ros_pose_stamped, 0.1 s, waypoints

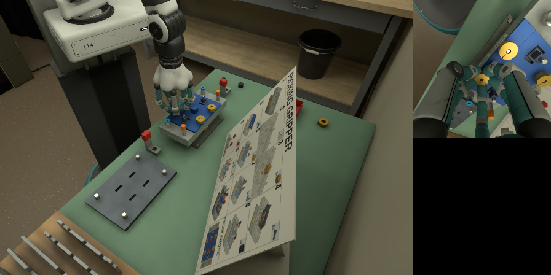R 355 99 83, 0 -1 -100, 100 9 0, 18, tips 0 -17 147, 16 -5 146, 11 13 147, -10 14 147, -17 -5 147. Base. Camera 938 -186 636, -57 38 -73, 57 82 -2
pose: {position: {x: 0.3551, y: 0.0993, z: 0.0832}, orientation: {x: 0.675, y: 0.738, z: -0.003, w: 0.001}}
gripper: {position: 0.0184}
thumb: {thumb_x: 0.0000, thumb_y: -0.0173, thumb_z: 0.1468}
index: {index_x: 0.0157, index_y: -0.0050, index_z: 0.1462}
middle: {middle_x: 0.0105, middle_y: 0.0130, middle_z: 0.1469}
ring: {ring_x: -0.0104, ring_y: 0.0142, ring_z: 0.1468}
little: {little_x: -0.0170, little_y: -0.0048, little_z: 0.1466}
base: {forward: 0.0000, left: 0.0000, turn_left: 0.000}

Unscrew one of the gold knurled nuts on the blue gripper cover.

pose: {position: {x: 0.3552, y: 0.0985, z: 0.0840}, orientation: {x: 0.577, y: 0.816, z: -0.002, w: 0.000}}
gripper: {position: 0.0040}
thumb: {thumb_x: 0.0000, thumb_y: -0.0008, thumb_z: 0.1374}
index: {index_x: -0.0045, index_y: 0.0011, index_z: 0.1328}
middle: {middle_x: -0.0061, middle_y: -0.0053, middle_z: 0.1309}
ring: {ring_x: 0.0043, ring_y: -0.0044, ring_z: 0.1324}
little: {little_x: 0.0058, little_y: 0.0016, little_z: 0.1317}
base: {forward: 0.0001, left: 0.0001, turn_left: 0.000}
